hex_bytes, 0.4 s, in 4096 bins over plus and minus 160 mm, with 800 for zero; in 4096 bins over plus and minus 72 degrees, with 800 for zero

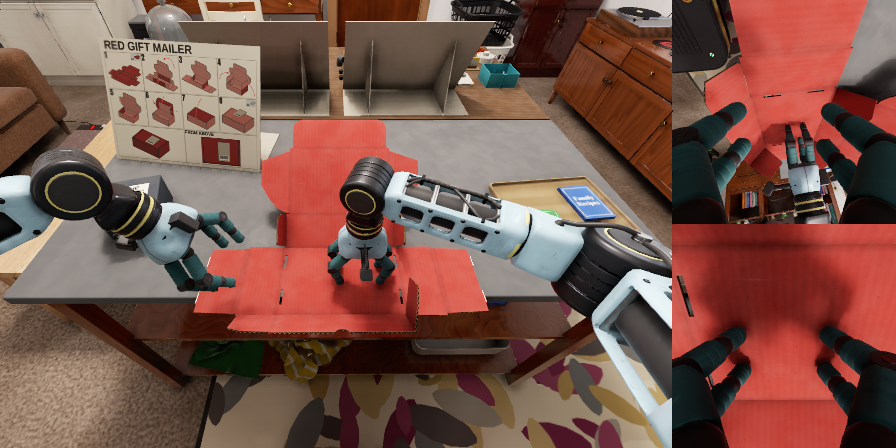R 46 514 330, 0 100 0, -100 0 -1, 61, tips 19 -39 131, 19 38 131, -19 39 131, -19 -39 131. L -182 413 284, 49 86 13, 0 -15 99, 62, tips 19 39 131, 19 -39 131, -19 -39 132, -19 39 131. Base. Head 0 49. Camera 1311, 0 75 66, 100 0 0

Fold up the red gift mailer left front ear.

800800800800800800606800800800800800800800800800800800800A6358BA367E57B481171A800800800800800800800800800800800800800800800800800
